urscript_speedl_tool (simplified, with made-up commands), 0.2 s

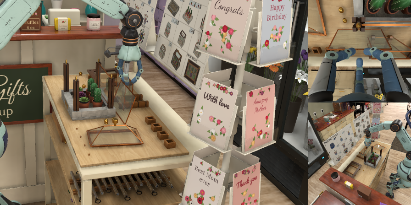R -58 605 1695, 1 100 1, 16 -1 99, 24, tips 0 -20 146, 17 10 146, -17 10 146. Base. Camera 1617, 3 38 93, 100 -7 0

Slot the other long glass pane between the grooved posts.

speedl(in_tool([0.012, -0.010, 0.094, 0.03, -0.03, 0.00]), a=5)
rq_move(212)
set_thumb([0.000, 0.000, 0.000])
set_index([0.000, 0.000, 0.000])
set_middle([0.000, 0.000, 0.000])
set_base([0.000, 0.000, 0.00])
